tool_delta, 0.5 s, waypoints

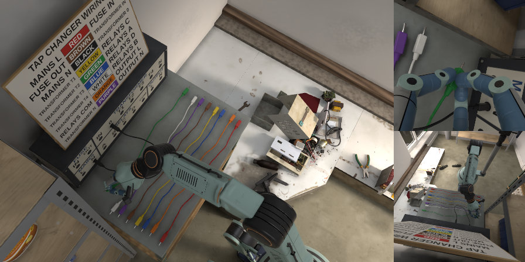R -196 1171 288, -64 75 -17, -63 -39 67, 3, tips 0 -13 146, 2 2 142, -10 9 146. Base. Camera 1246, 7 92 39, 100 -7 0

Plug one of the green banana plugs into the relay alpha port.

R491519443470479524497t500507497i497498498m510491493 B500500500
